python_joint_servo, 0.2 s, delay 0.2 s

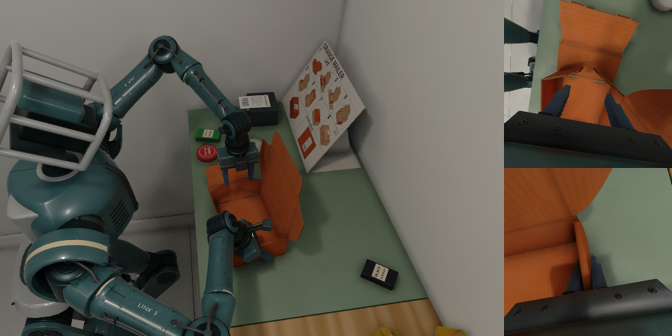R joints 85 41 -95 120 -132 77 -101, 486 -118 24, 56 5 -82, 11 -99 1, 13. L joints 123 26 -123 100 118 -70 155, 452 107 99, 0 0 -100, 100 8 0, 64. Torso joints 255. Base. Camera 312 -721 991, 15 69 -71, 98 -21 1
right.servo_j([1.478, 0.721, -1.657, 2.095, -2.297, 1.337, -1.769])
right.gripper.move(0.013)
left.servo_j([2.150, 0.447, -2.142, 1.741, 2.060, -1.228, 2.707])
left.gripper.move(0.064)
torso.move(0.255)
base.move(0.000, 0.000, 0.000)

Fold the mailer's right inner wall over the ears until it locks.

right.servo_j([1.452, 0.723, -1.686, 2.110, -2.374, 1.331, -1.733])
left.servo_j([2.150, 0.446, -2.141, 1.737, 2.062, -1.231, 2.704])
torso.move(0.254)
